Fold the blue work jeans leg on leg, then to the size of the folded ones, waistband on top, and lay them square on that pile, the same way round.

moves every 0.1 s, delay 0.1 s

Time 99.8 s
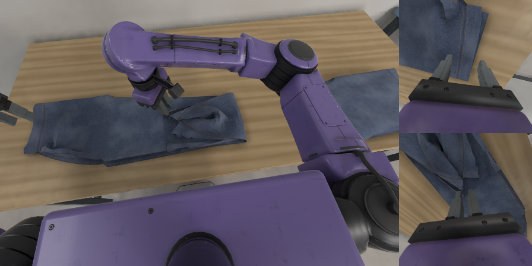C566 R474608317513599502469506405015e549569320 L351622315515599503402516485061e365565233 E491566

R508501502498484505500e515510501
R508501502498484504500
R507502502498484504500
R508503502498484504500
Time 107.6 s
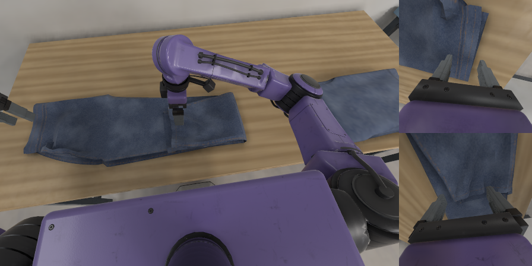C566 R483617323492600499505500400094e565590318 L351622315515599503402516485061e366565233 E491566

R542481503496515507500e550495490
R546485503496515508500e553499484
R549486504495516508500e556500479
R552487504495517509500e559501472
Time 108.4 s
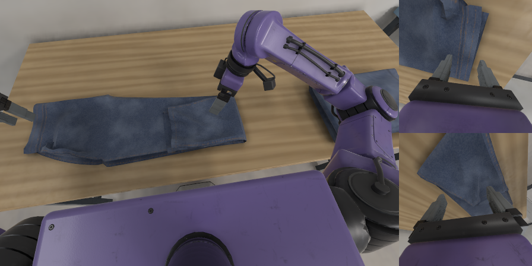C566 R518606326470595496466485407094e608584301 L351622315515599503402516485061e365565233 E491566

R553492504491518510500e551466445
R550493504491517510500e542469445
R547495504490517510500
R543497504490517510500
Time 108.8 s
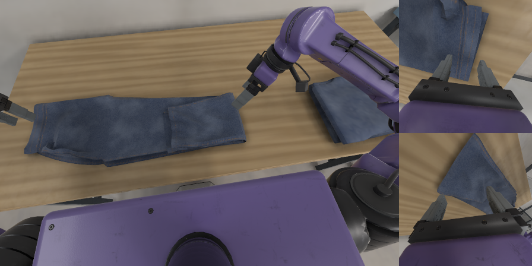C566 R535604327458590494451471418094e624574282 L351622315515599503402516485061e365565233 E491566

R540499503490517509500
R537500502489516509500
R536500502489515509500
R534500502488515509500
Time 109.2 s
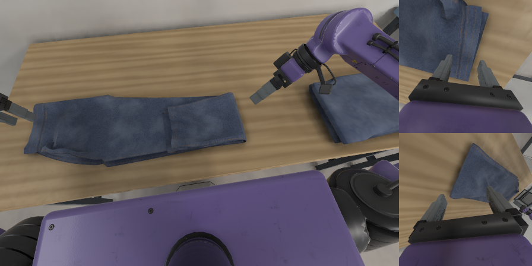C566 R548604328446584492440455434094e630568268 L351622315515599503402516485061e365565233 E491566

R533501503488515509500
R532502502487514509500
R531502503487514510500
R529503502486513510500
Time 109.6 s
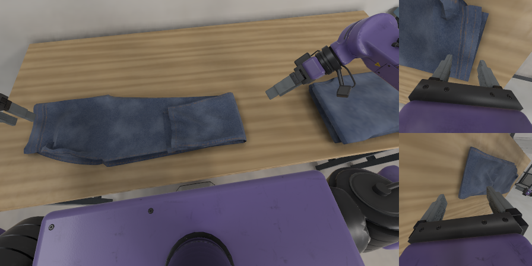C566 R560604329436576490436440452094e632565259 L351622315515599503402516485061e365565233 E491566

R528504502486513509500
R526505502485513509500
R525506501485513509500
R523507501484512510500
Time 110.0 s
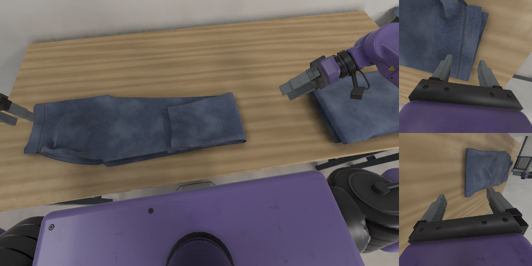C566 R569605330426566489438426474094e632564256 L351622315515599503402515485061e365565233 E491566

R521507501485511509500
R514505501489507506500
R507503501
hold
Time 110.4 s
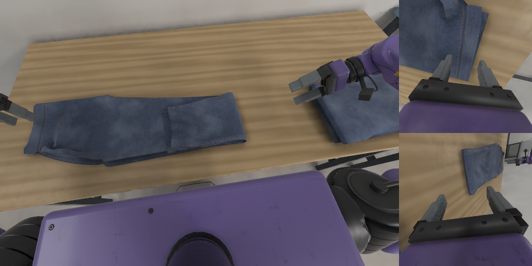C566 R574607330420558488442419491094e632564255 L351622315515599503402515485061e365565233 E491566

R500500500500500500500
R500500500
L501500499500500501505
L502505496
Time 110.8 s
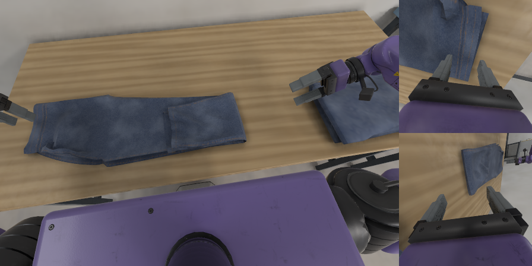C566 R574607330420558488443419491094e632564255 L351622315515599503402515485061e365565233 E491566

L504510493500500502508
L505515491499500503500
L505516491499500503500
L504516492499500503500
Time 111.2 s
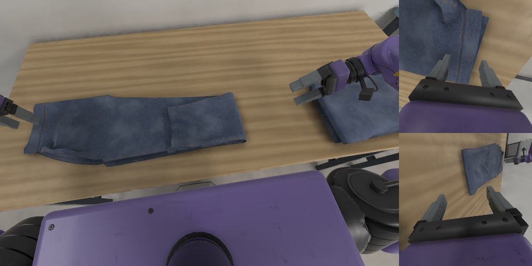C566 R574607331420558488442419491094e632564255 L352625313512599502402513485069e365566231 E491566

L504515494
L503514496500500502500
L502514497500500502505
L501514498500500502500
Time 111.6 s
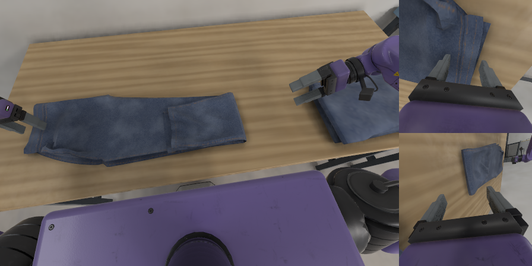C566 R574607331420558488442419491094e632564255 L353630311510599502402510485069e365568228 E491566

L501513499
L500510499500500501497
L500508500
L500506500
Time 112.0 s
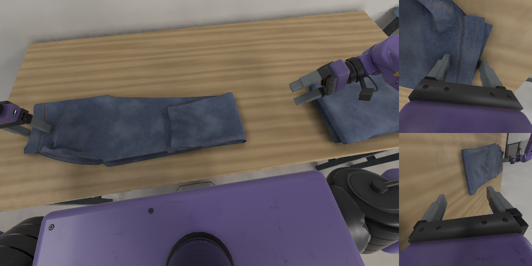C566 R574607330420558488442419491094e632564255 L354635310508600501401508485071e365569228 E491566

L500505500
hold
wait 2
L501502500500500500494
L503502500500500499489
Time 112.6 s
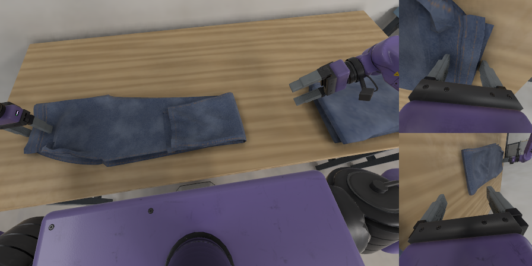C566 R574608331420558488443419491094e632564255 L353635310508600502401508485071e365569228 E491566

L504502500
L503502500500500499492
L503502500
L503502500500500499495
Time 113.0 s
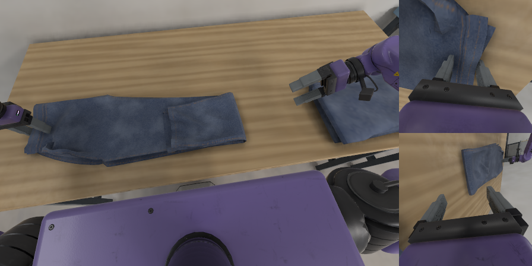C566 R574608331420558488443419491094e632564255 L355635311509600502402509485052e365569228 E491566

L504502500
L504502500500499499494
L504502501500499498500
L503502501500500498494
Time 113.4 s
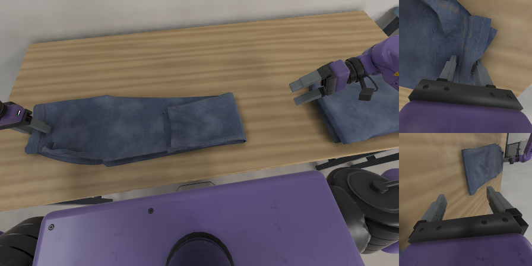C566 R574608331420558488443419491094e632564255 L356635311510599502402511485042e365569228 E491566

L504502501500500498500
L503503500500500498494
L504502500500500498500
L503503500500500497494
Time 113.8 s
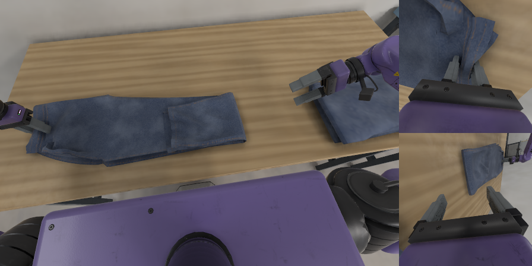C566 R574608331420558488443419491094e632564255 L357635311513599502402513485031e365569228 E491566

L504502500500500497500
L504503501500500496493
L504502501501500495500
L504503501501500495493
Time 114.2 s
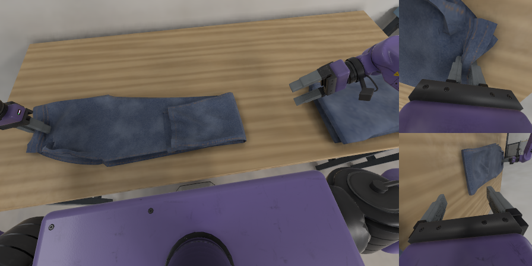C566 R574607331420558488443419491094e632564255 L358635311517599503403517485021e365569229 E491566

L504502500501500494500
L504503500501500493500
hold
hold
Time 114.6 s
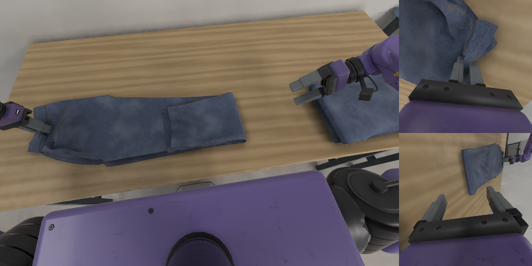C566 R574607331420558488443419491094e632564255 L360635312524597504404524485015e365569228 E491566

hold
L501502500500500499492
hold
hold
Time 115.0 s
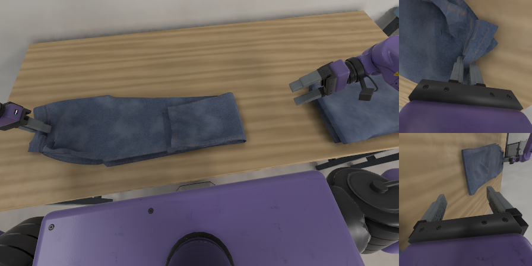C566 R574607331420558488443419491094e632564255 L360635312525597505404526485013e365569228 E491566

L501503500
L501503500499500500494
hold
hold
hold
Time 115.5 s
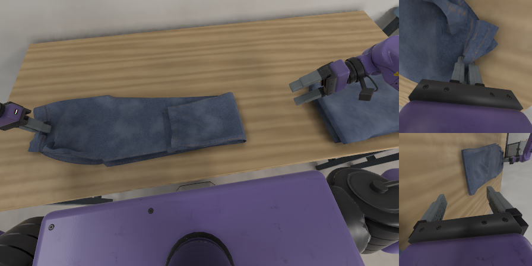C566 R574607331420558488443419491094e632564255 L360635312525597504405526485012e365569229 E491566

L501499499500500499500
L502495499
L503489500500500498500
L505484501500500497500
